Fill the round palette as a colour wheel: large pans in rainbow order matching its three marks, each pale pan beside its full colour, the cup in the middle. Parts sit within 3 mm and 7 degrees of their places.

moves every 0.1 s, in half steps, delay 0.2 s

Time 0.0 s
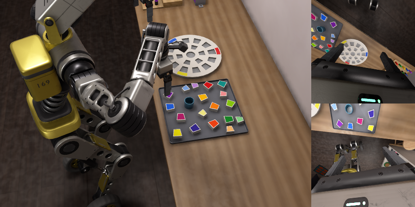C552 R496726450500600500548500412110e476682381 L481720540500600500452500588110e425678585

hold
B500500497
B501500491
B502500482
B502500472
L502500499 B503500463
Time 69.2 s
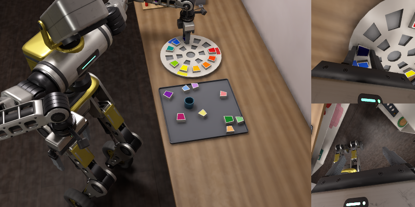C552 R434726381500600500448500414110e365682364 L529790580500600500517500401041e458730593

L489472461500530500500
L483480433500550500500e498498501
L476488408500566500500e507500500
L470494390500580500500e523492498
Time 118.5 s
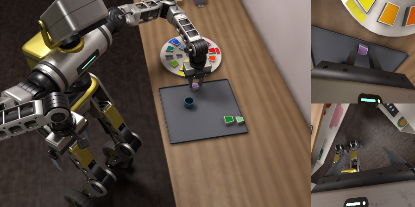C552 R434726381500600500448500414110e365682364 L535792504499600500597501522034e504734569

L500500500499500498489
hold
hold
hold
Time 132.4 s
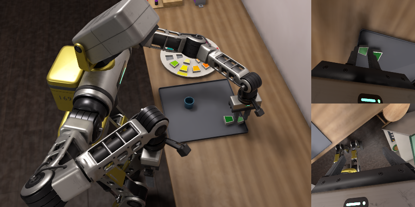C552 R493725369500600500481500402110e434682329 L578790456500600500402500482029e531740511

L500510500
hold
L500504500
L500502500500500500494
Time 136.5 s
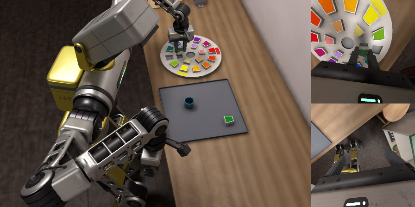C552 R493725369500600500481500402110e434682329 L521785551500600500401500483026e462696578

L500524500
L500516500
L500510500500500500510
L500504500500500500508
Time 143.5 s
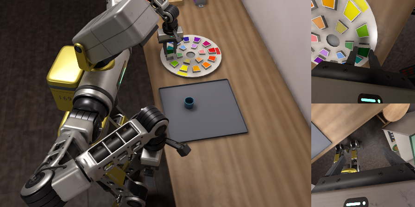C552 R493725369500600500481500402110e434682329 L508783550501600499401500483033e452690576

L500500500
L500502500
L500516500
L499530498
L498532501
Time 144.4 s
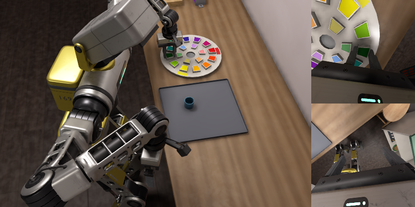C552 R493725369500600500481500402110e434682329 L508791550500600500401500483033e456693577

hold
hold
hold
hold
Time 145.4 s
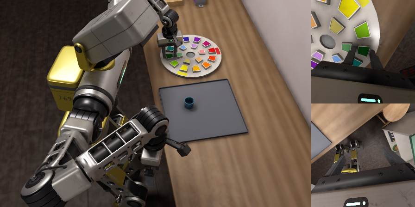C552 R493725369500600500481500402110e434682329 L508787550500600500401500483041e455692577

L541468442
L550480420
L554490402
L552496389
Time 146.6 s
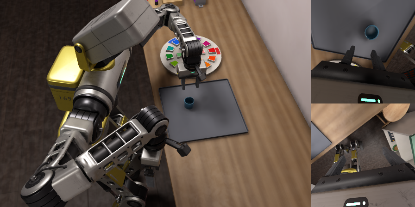C552 R494725369500600500481500402110e434682329 L528780486500600500401500483048e511740554

L495502474e518494481
L498500491
hold
hold
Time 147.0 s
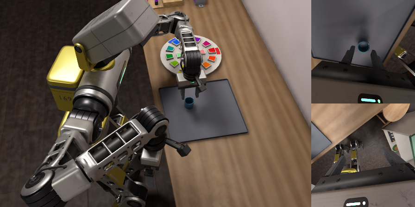C552 R493725369500600500481500402110e434683329 L527780479500600500401500483048e516740548

L498520501
L498540501
L500542500
L500534500
L500520500
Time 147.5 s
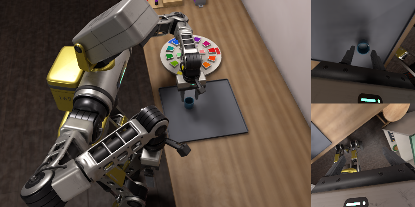C552 R493725369500600500481500402110e434683329 L527786479500600500401500483048e515742549

hold
hold
L499500498500500500489
hold
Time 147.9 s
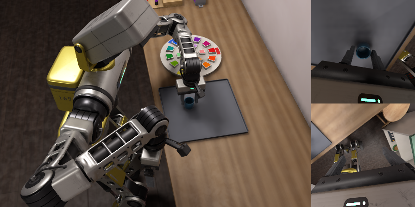C552 R493725369500600500481500402110e434683329 L527789479500600500401500483048e514743549

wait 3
L500500500500500500496
hold
hold
L500478500
L501458504
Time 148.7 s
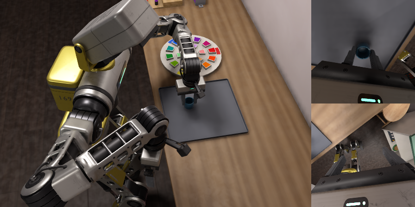C552 R493725369500600500481500402110e434683329 L527789479500600500401500483040e514743549

L504460519
L507472540
L511480569
L515488594
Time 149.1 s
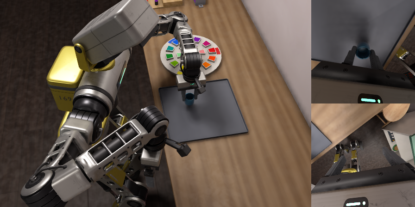C552 R493725369500600500481500402110e434683329 L528782482500600500401500483040e513739553

L516496612
L515498624
L513498628
L513500628
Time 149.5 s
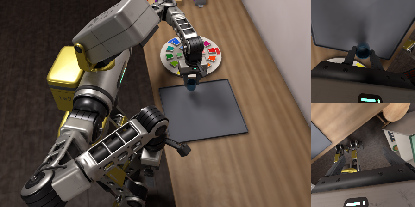C552 R494725369500600500481500402110e434683329 L531780503500600500401500483040e496728570

L511500629
L507500627
L503502618
L502504603
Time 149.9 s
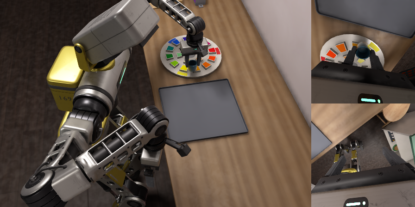C552 R494725369500600500481500402110e434683329 L534780532500600500401500483040e477713579

L501504579
L499502553
L499500526
L499500508
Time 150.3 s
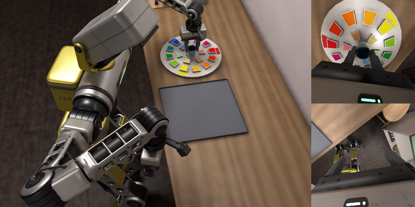C552 R493725369500600500481500402110e434683329 L534781552500600500401500483040e469706579

hold
hold
hold
hold
L502500499
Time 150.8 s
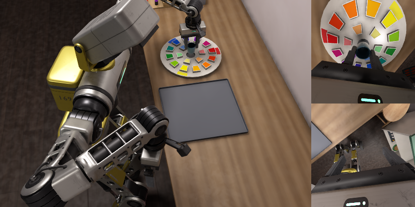C552 R493725369500600500481500402110e434683329 L534781554500600500401500483040e469705579

hold
L502500499
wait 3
L499516498
L499532498
L500534500
L498526501
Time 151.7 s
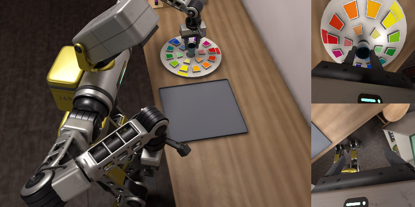C552 R493725369500600500481500402110e434683329 L534783554500600500401500483040e470706579

L500516500
L500508500500500500510
L502508499500500500508
hold
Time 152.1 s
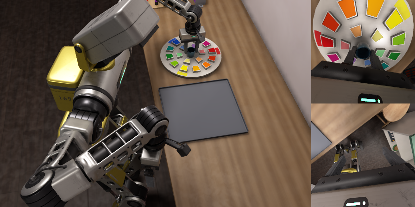C552 R493725369500600500481500402110e434682329 L534787554500600500401500483040e471707579

L500500500
hold
hold
hold
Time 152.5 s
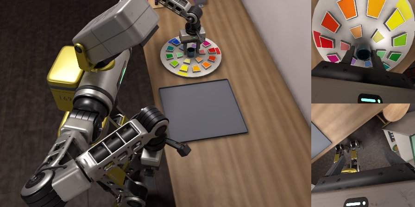C552 R493725369500600500481500402110e434683329 L534788554500600500401500483048e471707579

L498498501489500498500
L498496501480500497489
L500498503488500497500
L501500502496500498500
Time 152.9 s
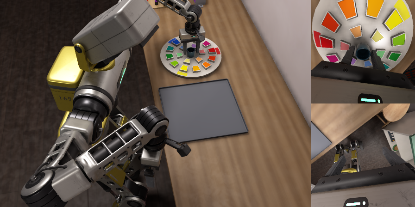C552 R493725369500600500481500402110e434683329 L533788554501600493401500483048e470706579

L500500500
hold
L500502500506500501495
L502502499510500503500
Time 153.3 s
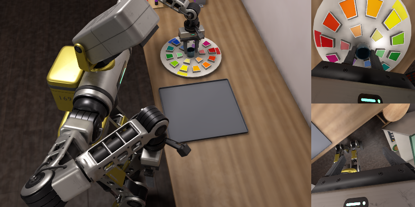C552 R493725369500600500481500402110e434683329 L533788554502600491401500483041e469705579

L502504499511500504500
L500504500511500502500
hold
L500502500503500500510
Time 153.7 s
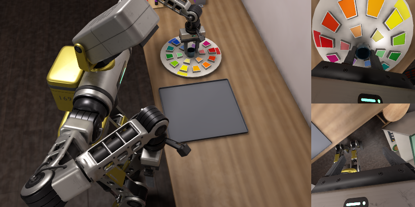C552 R493725369500600500481500402110e434683329 L534788554500600499401500483040e471707579

L500502500501500502508
hold
hold
hold
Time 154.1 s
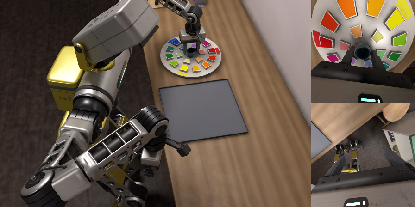C552 R493725369500600500481500402110e434683329 L534789554500600500401500483048e471707579

hold
L500478500
L499446498
L491398494e467482502
L480364487500500500540
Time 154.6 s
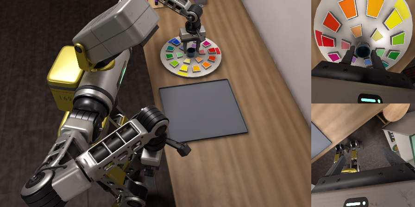C552 R494725369500600500481500402110e434683329 L534783554500600500401500483048e470706579

L466384478500500500540
L457428472498500501540
L462464476498500501522
L474486482
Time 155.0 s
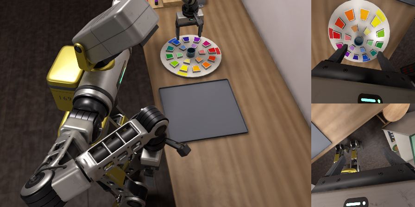C552 R493725369500600500481500402110e434682329 L527759550500600500401500483106e461701579

L487496490
hold
hold
hold
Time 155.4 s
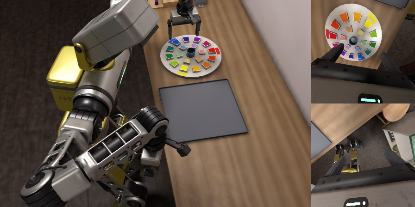C552 R493725369500600500481500402110e434682329 L523757547500600500401500483110e458700579

hold
hold
hold
hold
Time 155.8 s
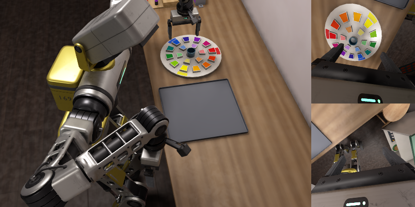C552 R493725369500600500481500402110e434682329 L523757547500600500401500483110e459700579

hold
hold
hold
hold
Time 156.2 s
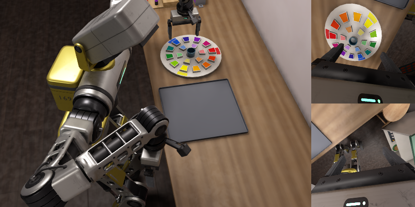C552 R493725369500600500481500402110e434682329 L523757547500600500401500483110e459700579

done
